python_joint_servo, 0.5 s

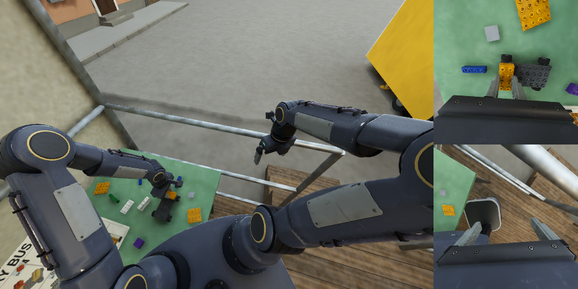R joints 20 -8 2 122 -21 61 -8, 291 -341 295, 0 0 -100, 0 -100 0, 110. L joints -8 50 6 116 -55 30 -62, 385 101 70, 0 -1 -100, -81 59 0, 25. Torso joints 537. Base. Camera 43 -26 805, 58 -21 -79, -34 -94 0
right.servo_j([0.343, -0.132, 0.034, 2.123, -0.375, 1.071, -0.140])
right.gripper.move(0.110)
left.servo_j([-0.132, 0.875, 0.110, 2.031, -0.968, 0.519, -1.082])
left.gripper.move(0.025)
torso.move(0.537)
base.move(0.000, 0.000, 0.000)

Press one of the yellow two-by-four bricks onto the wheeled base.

right.servo_j([0.343, -0.129, 0.035, 2.121, -0.375, 1.072, -0.139])
left.servo_j([-0.135, 0.904, 0.089, 2.023, -0.988, 0.496, -1.067])
left.gripper.move(0.000)
